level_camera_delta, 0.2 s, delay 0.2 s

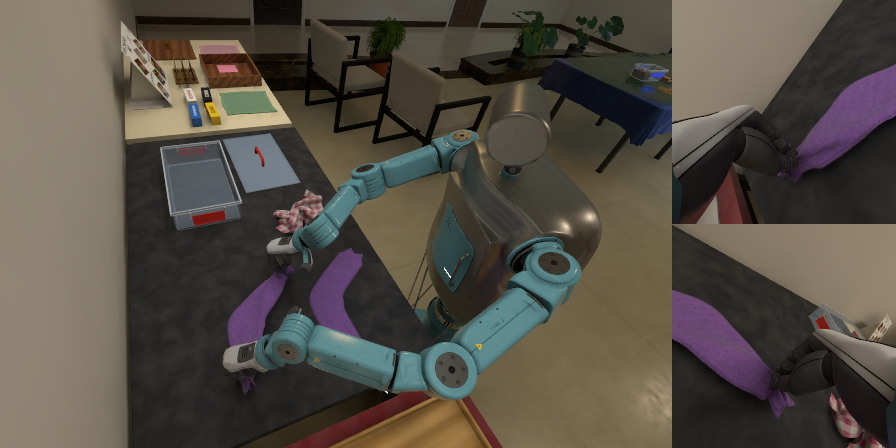R -69 795 617, -1 100 1, -94 -1 35, 0, tips 17 39 126, 21 47 124, 8 50 127. L -113 795 317, 0 100 0, 100 0 5, 0, tips 15 -36 125, 22 -47 125, 6 -50 126. Base. Camera 850, 8 69 72, 99 -12 0

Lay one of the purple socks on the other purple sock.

R533461546500493499501t502531486i498487493m497488493 L551460546500494500500t504470487i496516492m499509495 B500500500
